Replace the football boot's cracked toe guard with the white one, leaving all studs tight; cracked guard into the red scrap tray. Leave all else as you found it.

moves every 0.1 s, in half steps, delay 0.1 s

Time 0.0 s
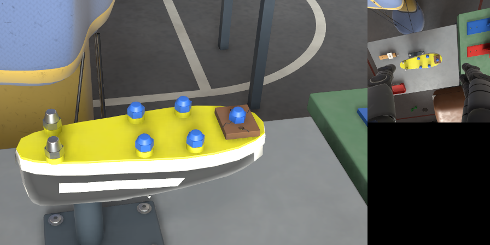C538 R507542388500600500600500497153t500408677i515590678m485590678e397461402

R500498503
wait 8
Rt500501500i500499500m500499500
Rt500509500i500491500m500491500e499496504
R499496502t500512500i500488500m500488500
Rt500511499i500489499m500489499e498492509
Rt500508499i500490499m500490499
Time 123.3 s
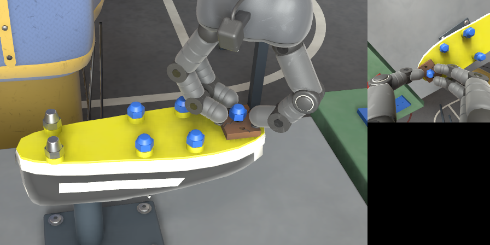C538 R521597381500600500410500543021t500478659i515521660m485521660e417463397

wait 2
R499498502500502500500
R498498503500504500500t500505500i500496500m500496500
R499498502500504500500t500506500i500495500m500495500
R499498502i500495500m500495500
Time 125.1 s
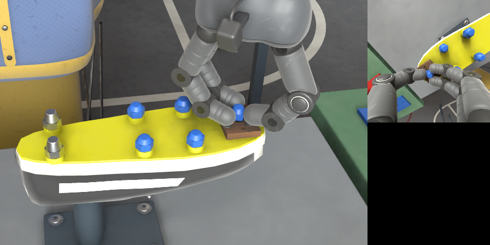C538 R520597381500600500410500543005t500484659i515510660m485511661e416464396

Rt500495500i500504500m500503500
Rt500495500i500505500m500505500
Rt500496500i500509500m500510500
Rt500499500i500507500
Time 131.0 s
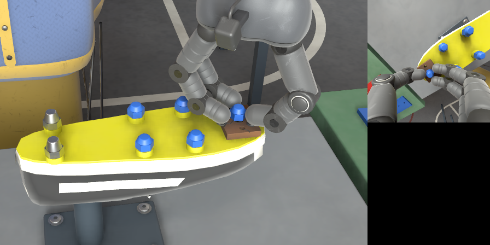C538 R521597381500600500411500545011t500482659i515516660m485516660e416464396

Rt500503500i500495500m500495500
Rt500498500i500499500m500495500
Rm500495500
R499498502500498500500t500501499i500498499m500500499
Rt500504499i500497499m500499499
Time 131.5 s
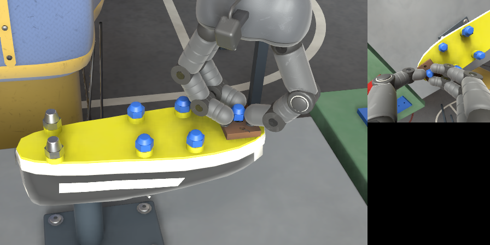C538 R521597381500600500411500545007t500482659i515513661m485510660e416464396

R502498501500496500500t500505498i500496498m500499498
Rt500503499i500497499m500499499
Rt500499500i500499500m500499500
Rt500498500i500501500m500501500
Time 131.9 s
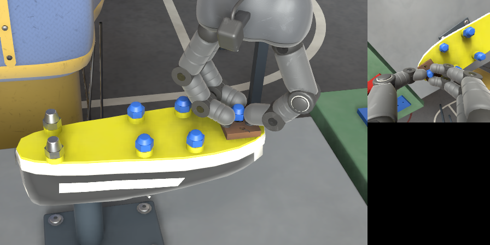C538 R521597381500600500410500543005t500484659i515512661m485511660e417464396

Rt500496500i500503500m500502500
Rt500496500i500504500m500504500
Rt500495500i500505500m500505500
Ri500508500m500510500
Ri500505499m500507500
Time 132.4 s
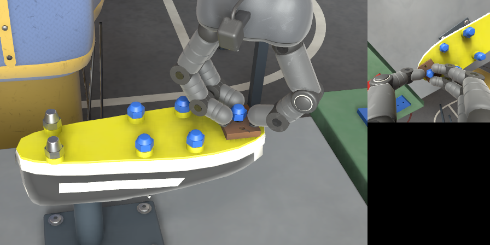C538 R521597381500600500410500543013t500480659i515516661m485514660e417464396

Rm500504500
hold
hold
R499498502500502500500
R497498500500504500500t500506500i500496500m500496500
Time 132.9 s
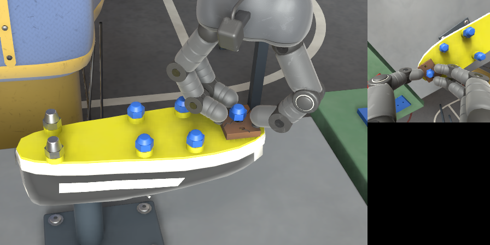C538 R521597381500600500410500544021t500477659i515521660m485521660e417464396

R499498502500504500500i500495500m500495500
Rt500506500m500495500
Rt500504500i500495500m500495500
Ri500495500m500495500
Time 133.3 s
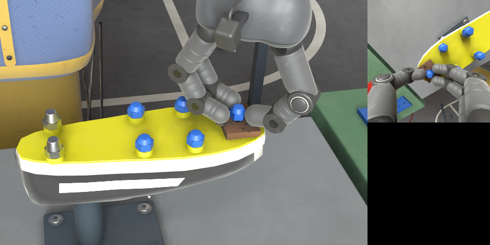C538 R521597381500600500411500546011t500483659i515517660m485516660e416464396

R499498502t500497500i500495500m500495500
Ri500495500m500495500
Ri500500501m500495500
Rt500501500i500500499m500499500
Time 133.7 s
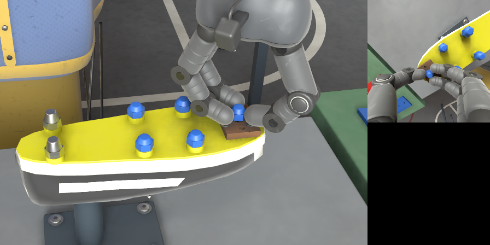C538 R520597381500600500411500545007t500482659i515511660m485511661e416464396

R502498501500498500500t500504499i500499499m500499499
R502498501500496500500t500506497i500496498m500497497
R500498503500496500500t500506497m500496497
R499498502t500502498i500499499m500499498
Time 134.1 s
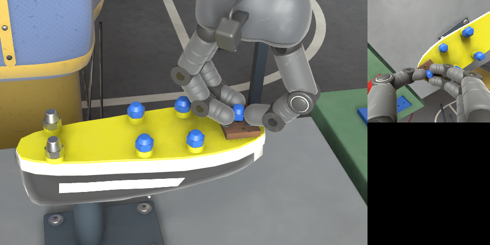C538 R520597381500600500410500544005t500484658i515511660m485511660e416464396

Rt500497500i500506500m500505500
Rt500494501i500510501m500509501
Rt500494501i500510501m500509501
Rm500507501
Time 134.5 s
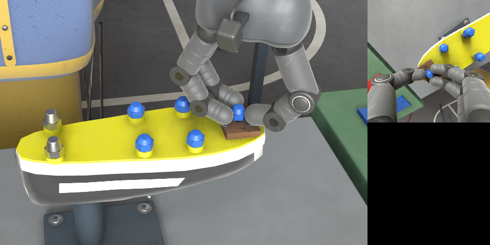C538 R520597381500600500410500543011t500482658i515515660m485515660e416464396

Ri500502500m500503500
hold
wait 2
R500498503500502500500
R503498502500504500500t500506500i500496500m500495500
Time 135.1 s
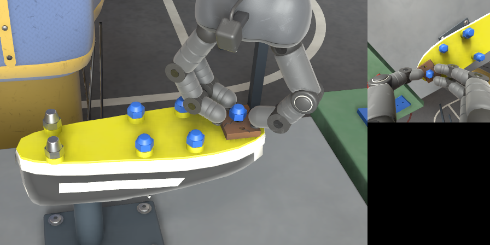C538 R520597381500600500410500544021t500478659i515521660m485521660e416464396

Ri500495500e506500505
R500498503t500506500i500495500m500495500
R498498503497502500500t500504500i500495500m500494500
R499498502t500503500i500495500m500494500
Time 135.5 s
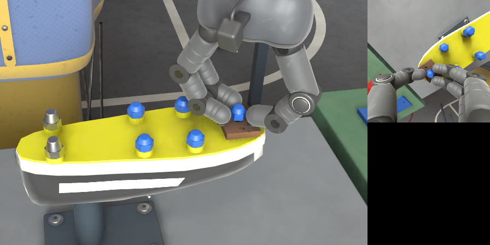C538 R521597381500600500411500545010t500484659i515516660m485516660e417463397

R499498502500500500500t500498500i500495500m500494500
Ri500499500m500494500
Rt500501499i500499499m500499499
Rt500504498i500498498m500498498
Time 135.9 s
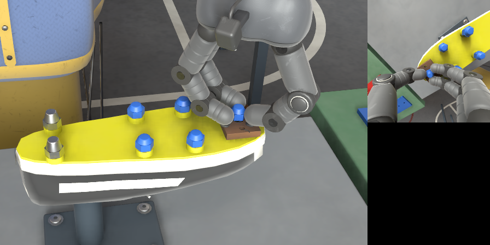C538 R521597381500600500411500545006t500483659i515512661m485511661e417463397

R502498501500498500500t500506497i500497498m500497497
R502498501500496500500t500503498i500498499m500498498
R500496503500496500500t500502499m500498499
R499496502t500500501i500499500m500499500
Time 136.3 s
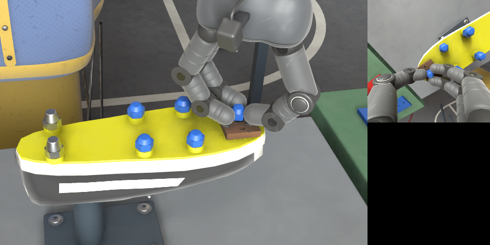C538 R521597381500600500410500544004t500485658i515512660m485511660e417463397

Rt500499500i500501500m500501500
Rt500497500i500502500m500502500
Rt500496500i500504500m500504500
Rt500495500i500505500m500505500
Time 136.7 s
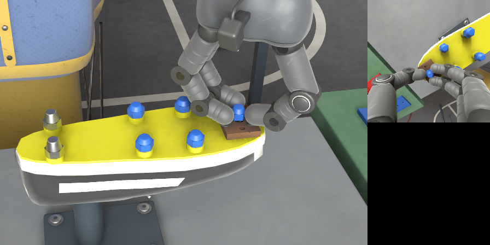C538 R521597381500600500410500543009t500482658i515514660m485513660e417463397

Rt500496500i500506500m500509500
Ri500505500
R500498503m500504500
hold
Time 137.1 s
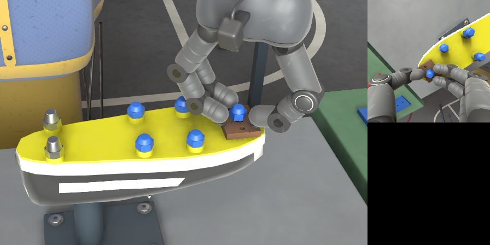C538 R521597381500600500410500543020t500478658i515520660m485521660e417463397

hold
R500498503500502500500
R499498502500506500500t500505500i500496500m500495500
Rt500506500i500495500
Ri500495500m500494500
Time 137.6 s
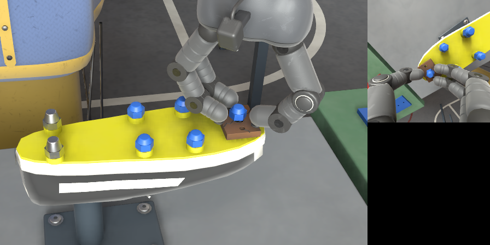C538 R521597381500600500411500546016t500480659i515519660m485519661e417463397

Rt500504500i500495500m500494500
R500498503i500495500m500494500
Rt500498500i500495500m500494500
Ri500495500m500494499
